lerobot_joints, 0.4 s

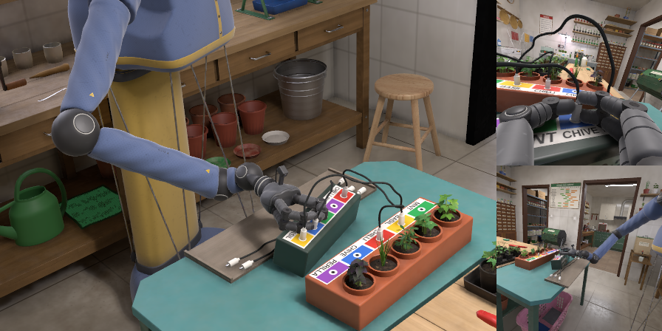R joints 28 59 -77 104 67 -41 128, 794 -501 894, 94 -34 -9, -33 -94 11, 3, tips 0 -17 157, 15 6 160, -15 11 158. Torso joints 791. Base. Camera 1501 -1843 1878, -49 73 -47, 85 52 -7
{"j1.pos": 28.3, "j2.pos": 58.6, "j3.pos": -77.1, "j4.pos": 103.6, "j5.pos": 67.4, "j6.pos": -40.5, "j7.pos": 128.4, "grip.pos": 2, "thumb_x.pos": 0.0, "thumb_y.pos": -17.2, "thumb_z.pos": 157.2, "index_x.pos": 15.2, "index_y.pos": 6.5, "index_z.pos": 160.3, "middle_x.pos": -15.2, "middle_y.pos": 10.9, "middle_z.pos": 157.9, "t1.pos": 791.0, "forward.pos": 0.0, "left.pos": 0.0, "turn_left.pos": 0.0}

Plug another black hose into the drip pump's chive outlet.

{"j1.pos": 27.3, "j2.pos": 56.0, "j3.pos": -76.0, "j4.pos": 101.1, "j5.pos": 72.0, "j6.pos": -38.4, "j7.pos": 130.2, "grip.pos": 0, "thumb_x.pos": 0.0, "thumb_y.pos": -5.2, "thumb_z.pos": 153.7, "index_x.pos": 15.2, "index_y.pos": -1.7, "index_z.pos": 156.4, "middle_x.pos": -15.2, "middle_y.pos": 2.9, "middle_z.pos": 156.7, "t1.pos": 790.3, "forward.pos": 0.1, "left.pos": -0.1, "turn_left.pos": 0.0}
